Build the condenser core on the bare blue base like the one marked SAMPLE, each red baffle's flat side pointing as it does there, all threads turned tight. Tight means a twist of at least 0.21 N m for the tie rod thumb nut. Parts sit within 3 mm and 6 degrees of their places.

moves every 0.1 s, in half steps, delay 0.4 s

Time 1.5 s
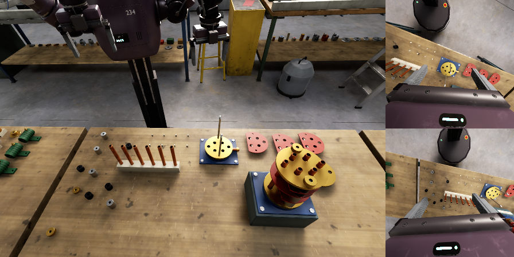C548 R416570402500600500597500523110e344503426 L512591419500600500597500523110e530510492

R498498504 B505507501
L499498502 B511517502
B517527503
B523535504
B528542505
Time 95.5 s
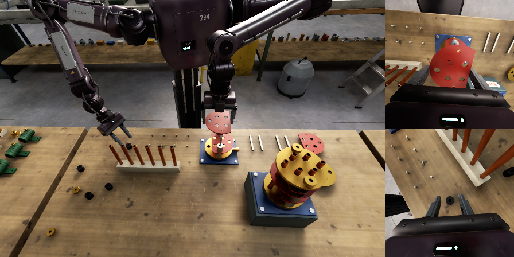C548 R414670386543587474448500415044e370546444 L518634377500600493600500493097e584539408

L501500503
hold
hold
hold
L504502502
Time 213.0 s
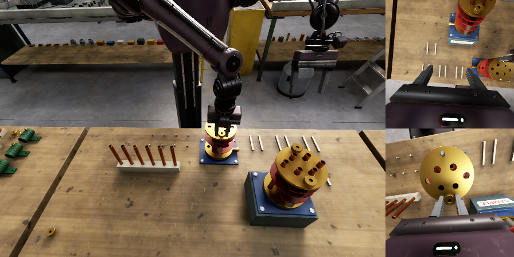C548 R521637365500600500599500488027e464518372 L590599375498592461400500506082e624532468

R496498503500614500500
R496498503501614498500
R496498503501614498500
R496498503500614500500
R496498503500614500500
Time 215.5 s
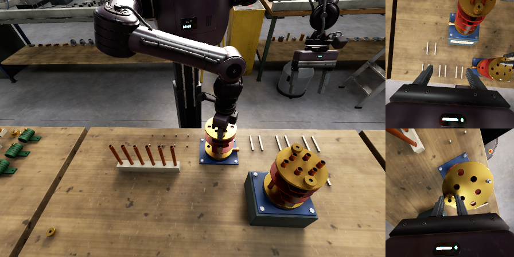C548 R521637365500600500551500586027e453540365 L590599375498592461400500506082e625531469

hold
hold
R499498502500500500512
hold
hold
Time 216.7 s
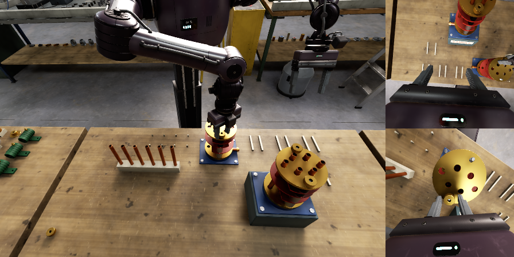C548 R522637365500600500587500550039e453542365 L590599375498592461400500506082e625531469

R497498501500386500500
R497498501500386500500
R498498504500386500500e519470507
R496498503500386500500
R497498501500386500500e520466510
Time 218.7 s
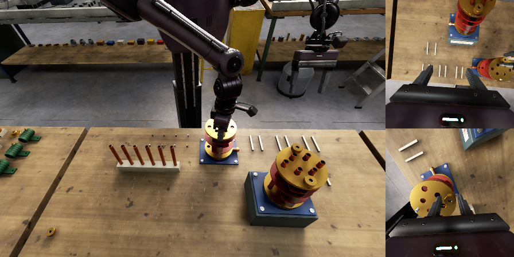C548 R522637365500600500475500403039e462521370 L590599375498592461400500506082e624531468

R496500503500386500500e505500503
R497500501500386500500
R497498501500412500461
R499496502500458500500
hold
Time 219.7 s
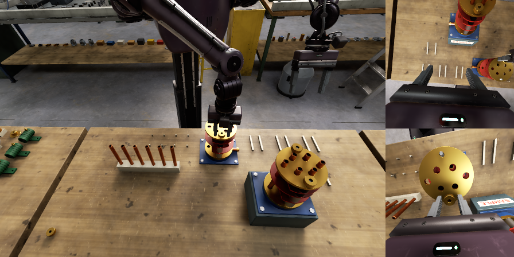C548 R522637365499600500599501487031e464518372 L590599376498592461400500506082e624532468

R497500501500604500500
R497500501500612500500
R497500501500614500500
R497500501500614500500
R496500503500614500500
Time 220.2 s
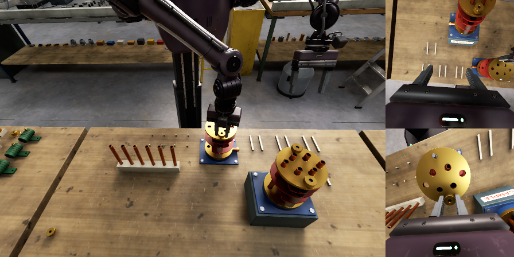C548 R521637365500600500593500463027e462520371 L590599376498592461400500506082e624532468

R496500503500614500500
R496500503500614500500e490530493
R496500503500614500500
R496500503500614500500
R496500503500614500500
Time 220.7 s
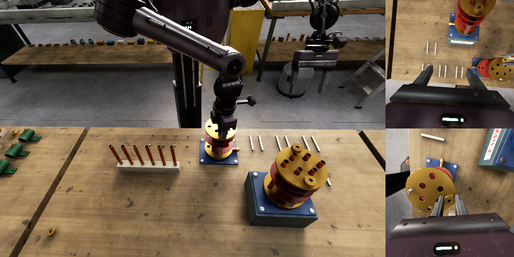C548 R521637365500600500511500401027e457530367 L590599375498592461400500506082e624532468

R496500503500614500500e495524497
R496500503500614500500e500506500
R498500504500614500500e506496501
R498500504500614500500e504502500
R498500504500614500500e504502500
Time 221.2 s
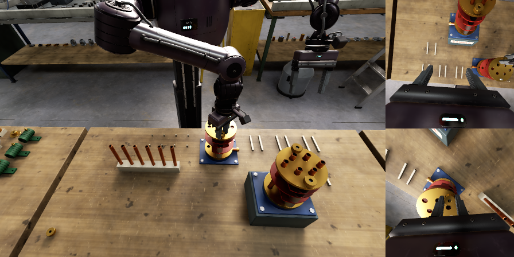C548 R521638364500600500417500444027e453539365 L590599375498592461400500506082e625531469

R498500504500614500500e506504501
R498500504500614500500e508498502
R498500504500614500500
R498500504500614500500e502504501
R498500504500614500500e506498501
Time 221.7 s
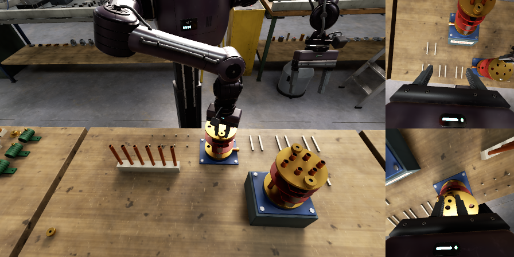C548 R521638364500600500412500547027e453540365 L590599375498592461400500506082e624531468

R499500502500614500500e504498500
R499500502500616500500e503504499
R499500502500614500500e506502501
R499500502500614500500
R499500502500588500500e497514496
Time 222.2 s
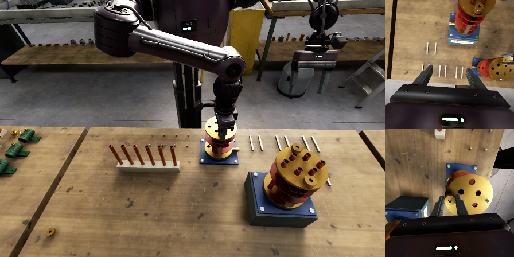C548 R521638365500600500500500600027e453540365 L590599376498592461400500506082e624532469

R499500502500542500500
hold
hold
hold
R497500501500500500512
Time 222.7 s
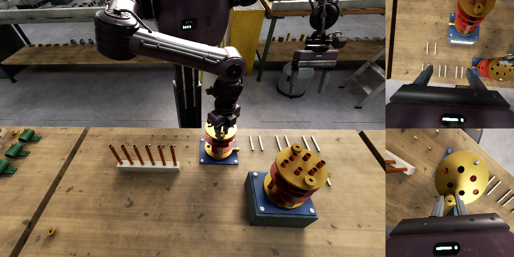C548 R521638365500600500585500553027e453542365 L590599375498592461400500506082e625531469

hold
hold
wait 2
R496498503
R496498503500474500500
R496498503499430497500
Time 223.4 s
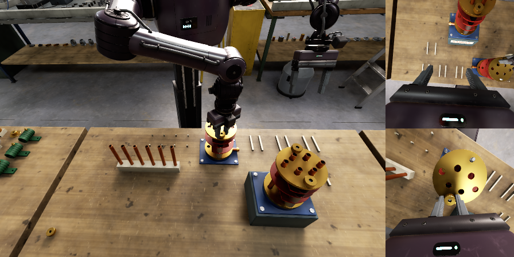C548 R521638365500600500587500549035e453542365 L590599376498592461400500506082e625531469

R498498504499402497500e512474504
R497498501500392500500
R497498501500390500500
R497498501500392500500e517472507
R497498501500390500500
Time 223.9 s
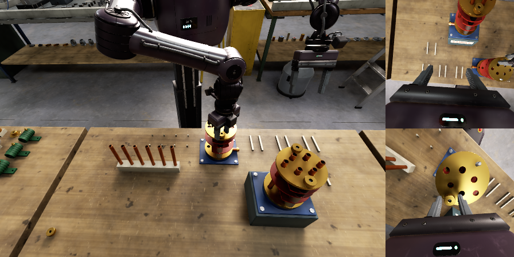C548 R521638365500600500573500569039e453541365 L590599375498592461400500506082e625531469

R497498501500390500500e518468509
R498498504498392499500
R498498504498390499500
R497498501500390500500e519466512
R497498501500392500500
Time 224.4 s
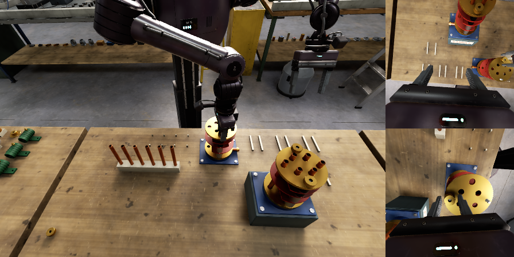C548 R521638365500600500478500598039e456532366 L590599375498592461400500506082e625531469

R497498501500392500500e513480509
R496500503500390500500e511490506
R497498501500390500500e504496502
R497498501501390498500e501506498
R496500503500392500500e499508497
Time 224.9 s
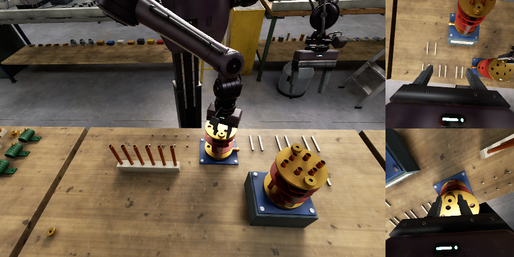C548 R521638365500600500405500531039e461523369 L590599375498592461400500506082e624531468

R496498503500392500500e504504500
R499498502500390500500e504504500
R499498502501390498500e500500500
R496500503501390498500e504498502
R496498500498390499500e504498502
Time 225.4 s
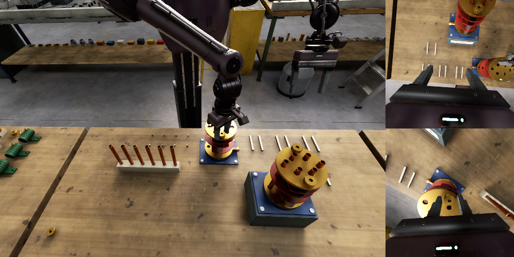C548 R521638365500600500425500433039e462522370 L590599375498592461400500506082e624531468

R497498501498392499500e503504499
R496500503500392500500e504504500
R496500503500390500500e504504500
R497498501500390500500
R497498501500416500461
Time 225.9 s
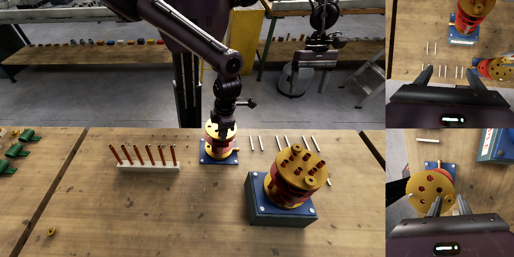C548 R521638365500600500520500402039e462521370 L590599375498592461400500506082e624531469

R498498504500460500500
hold
hold
hold
hold
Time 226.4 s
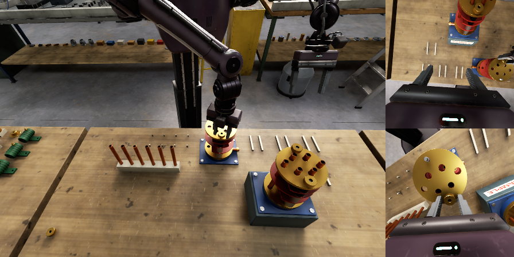C548 R521638365500600500592500461039e463519371 L590599375498592461400500506082e624531468

R497500501500526500500
R497500501500572500500
R497500501500604500500
R497500501500612500500
R496500500500614500500
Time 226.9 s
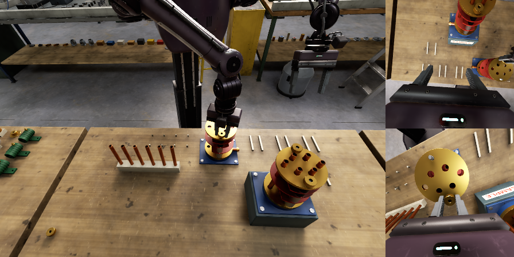C548 R521638365500600500593500463027e464519372 L590599375498592461400500506082e624531468

R495500502500614500500
R495500502500614500500
R496500503500614500500
R496500503500614500500
R496500503500614500500
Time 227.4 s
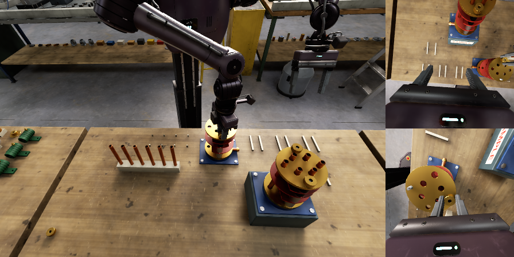C548 R522638365500600500521500402027e459527368 L590599375498592461400500506082e624531468

R495500504500614500500
R495500504500614500500e495526497
R495500504500614500500e500508500
R497500505500614500500e504506500
R497500505500588500500e503502499
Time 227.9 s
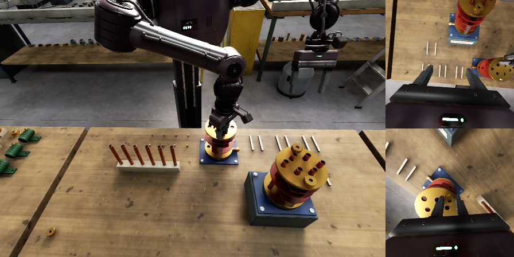C548 R522638364500600500423500436027e454537365 L590599375498592461400500506082e624531469

R497500505500542500500
hold
hold
R498500504501520498500
R498500504501542498500e502500501
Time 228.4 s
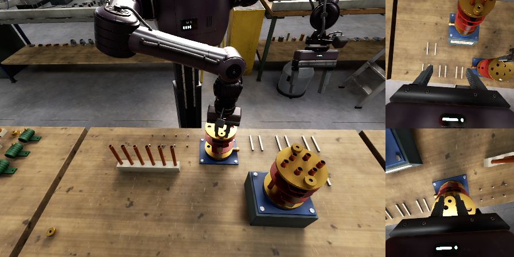C548 R521638364500600500403500524027e453540365 L590599375498592461400500506082e624531469

R498500504500550500500e506490501
R498500504500552500500
R498500504500552500500
R498500504501550498500e502502501
R500500504501538498500 Le499496493
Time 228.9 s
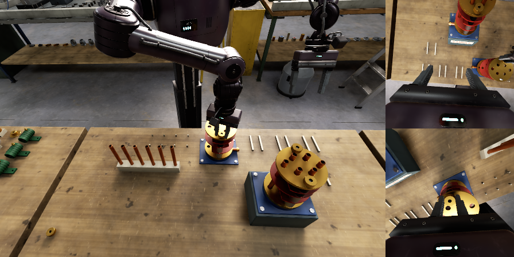C548 R521638364500600500411500545027e453540365 L590599375498592461400500506082e624532469

R500500504500524500500
R500500504500518500500
R498500504501518498500
R498500504501518498500e500500500
R498500504500520500500
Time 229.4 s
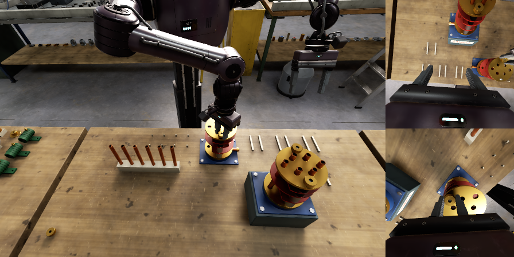C548 R521638364500600500437500577027e453540365 L590599375498592461400500506082e624532469

R496500503500532500500
R497500501500542500500
R495500502500536500500e501502498
R496498503500524500500 Le500498496
R496498503500518500500e508492502
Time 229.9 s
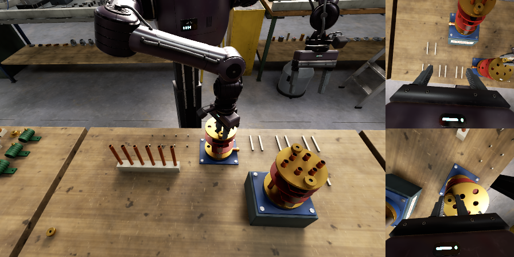C548 R522638365500600500452500588027e453540365 L590599375498592461400500506082e625532469

R496498503500518500500
R496498503500518500500
R496498503500520500500
R496498503500532500500e504502500
R496498503500544500500
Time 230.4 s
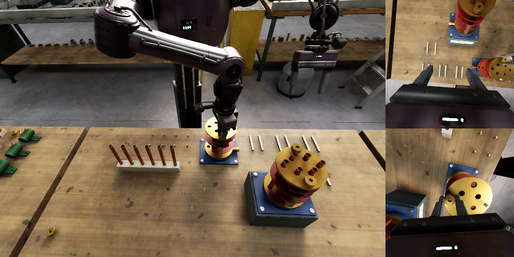C548 R521638365500600500478500597025e453540365 L590599375498592461400500506082e625532469

R496498503500538500500
R496498503500526500500e505498503
R496498503500520500500
R496498503500498500500 Le499492493
R496498503500490500500e503506499
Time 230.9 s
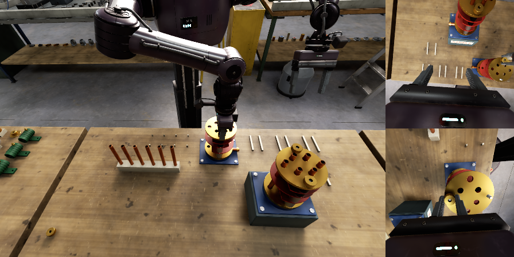C548 R521638365500600500505500600025e453541365 L590599375498592461400500506082e625530468

hold
hold
hold
R497498501500498500514
hold
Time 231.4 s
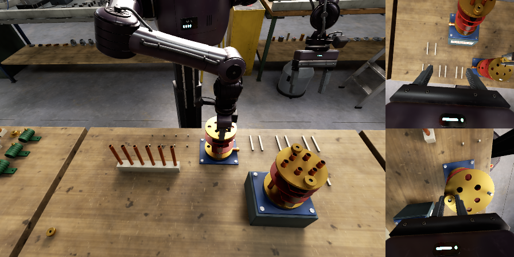C548 R521638365500600500511500599025e453541365 L590599375498592461400500506082e625531468

hold
hold
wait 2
R498498504500494500500
R498498504500468500500
R496500503498440499500
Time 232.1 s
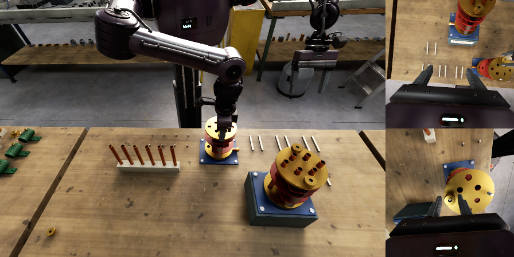C548 R521638365500600500510500599039e453541365 L590599375498592461400500506082e625531468

R497500501498428499500
R497498501500430500500e508480502
R497498501500456500500
hold
hold
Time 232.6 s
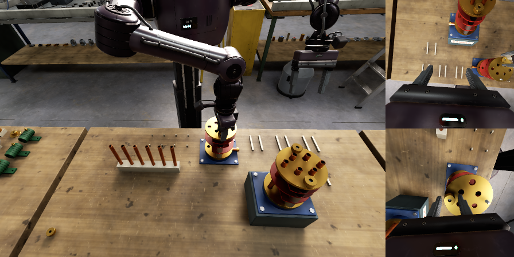C548 R521638365500600499479500598039e453540365 L590599375498592461400500506082e625531468

R496498503500502500461
hold
hold
hold
hold
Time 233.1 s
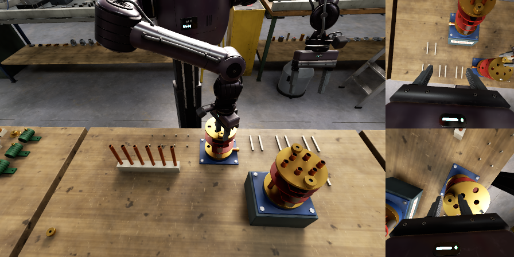C548 R521638365500600500455500589039e454537365 L590599375498592461400500506082e625531468

hold
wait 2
R496498503500520500500
R496498503500542500500
R497500501501552498500
R495500502501552498500
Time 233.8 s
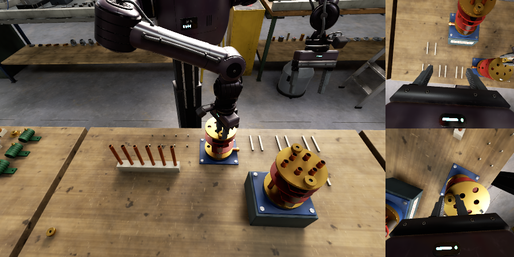C548 R521638365500600500455500589027e454537365 L590599375498592461400500506082e625531468

R495500502500552500500e498512499
R496500503500550500500
R499498502500550500500e506496501
R499498502500550500500e511488501
R499498502500552500500 Le500492496
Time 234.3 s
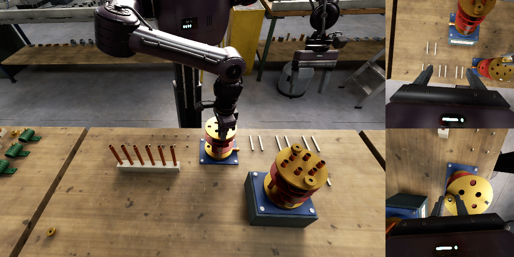C548 R521638365500600500488500599027e453540365 L590599375498592461400500506082e625531469

R497500501500550500500e499508497
R496500503498536499500
R496498503498524499500e505494503
R496498503500520500500 Le500506496
R496498503500518500500
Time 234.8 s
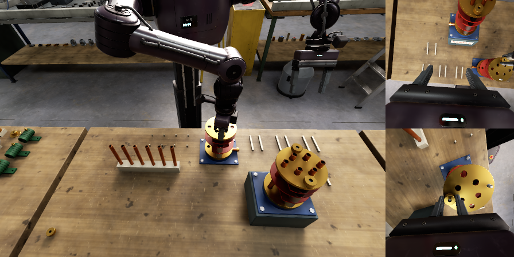C548 R521638365500600500535500594027e453541365 L590599375498592461400500506082e625530469

R497498501500516500500
R496498503500516500500e506498501
hold
hold
hold
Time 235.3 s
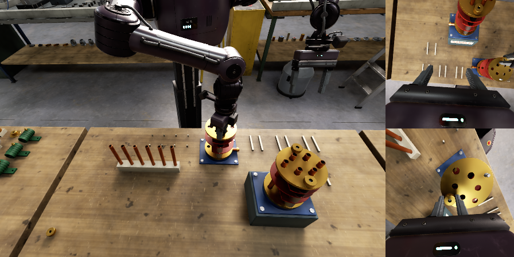C548 R521638365500600500557500582027e453540365 L590599375498592461400500506082e625531469

hold
R497498501501502498512
hold
R497498501500500500500
hold
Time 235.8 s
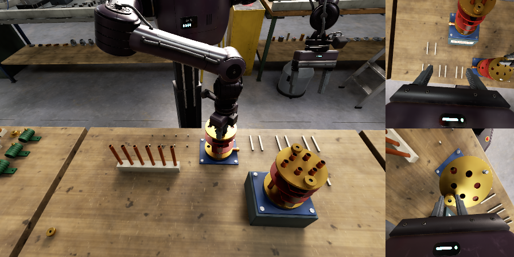C548 R521638365500600500563501578027e454539365 L590599375498592461400500506082e625530468

hold
hold
R496500503500492500500
R496500503500456500500
R498498504500418500500
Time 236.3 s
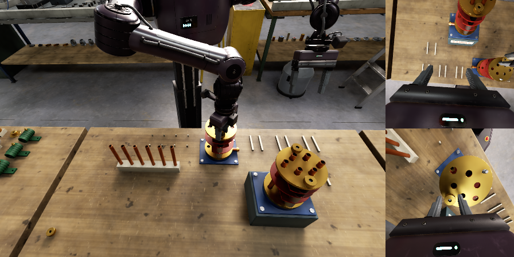C548 R521638365500600500563500578039e453539365 L590599375498592461400500506082e625530468

R498498504500402500500e513472505
R497498501500400500500
R497498501500398500500
R497498501500404500500e512470506
R496500503500440500500
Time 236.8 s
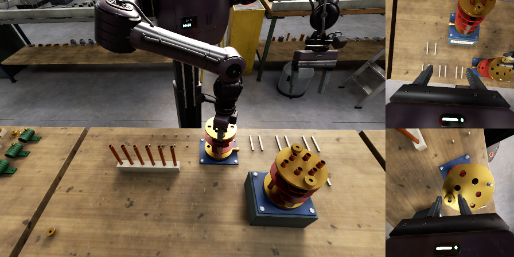C548 R521638365500600500526500597039e454537365 L590599375498592461400500506082e625530468

hold
hold
R496498500500500500461
hold
hold
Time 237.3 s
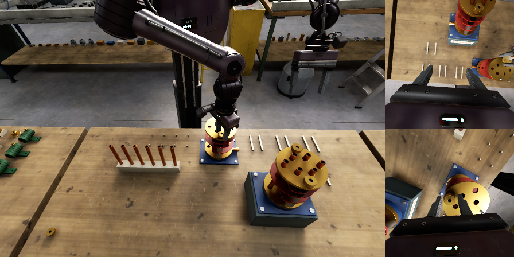C548 R521638365500600500453500588039e457530367 L590599375498592461400500506082e625531468

hold
hold
hold
hold
hold
